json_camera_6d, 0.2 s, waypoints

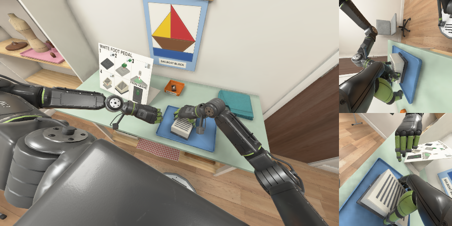R 84 51 630, 5 49 87, -90 -36 25, 96, tips 15 -10 123, 21 102 125, 4 99 126, -13 99 123, -27 92 108. L -64 17 601, 42 -5 91, -81 -47 35, 22, tips 16 -21 124, 15 -72 126, 7 -43 74, -10 -40 66, -21 -39 60. Base. Head 28 54. Camera 590, 0 -59 -81
{"right": {"position": [0.084, 0.051, 0.630], "rotation": [-0.434, 0.795, -0.424, -0.900, -0.355, 0.254], "gripper": 0.096, "thumb": [0.015, -0.010, 0.123], "index": [0.021, 0.102, 0.125], "middle": [0.004, 0.099, 0.126], "ring": [-0.013, 0.099, 0.123], "little": [-0.027, 0.092, 0.108]}, "left": {"position": [-0.064, 0.017, 0.601], "rotation": [-0.409, 0.881, 0.237, -0.810, -0.470, 0.351], "gripper": 0.022, "thumb": [0.016, -0.021, 0.124], "index": [0.015, -0.072, 0.126], "middle": [0.007, -0.043, 0.074], "ring": [-0.010, -0.040, 0.066], "little": [-0.021, -0.039, 0.060]}, "base": [0.000, 0.000, 0.000], "head": [0.482, 0.943]}

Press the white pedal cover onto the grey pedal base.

{"right": {"position": [0.084, 0.055, 0.635], "rotation": [-0.442, 0.791, -0.423, -0.896, -0.361, 0.260], "gripper": 0.081, "thumb": [0.013, 0.030, 0.126], "index": [0.021, 0.086, 0.128], "middle": [0.005, 0.077, 0.125], "ring": [-0.012, 0.089, 0.124], "little": [-0.027, 0.094, 0.107]}, "left": {"position": [-0.064, 0.017, 0.601], "rotation": [-0.409, 0.881, 0.237, -0.810, -0.470, 0.351], "gripper": 0.022, "thumb": [0.016, -0.020, 0.124], "index": [0.016, -0.072, 0.126], "middle": [0.007, -0.044, 0.074], "ring": [-0.010, -0.040, 0.066], "little": [-0.021, -0.039, 0.060]}, "base": [0.000, 0.000, 0.000], "head": [0.481, 0.943]}
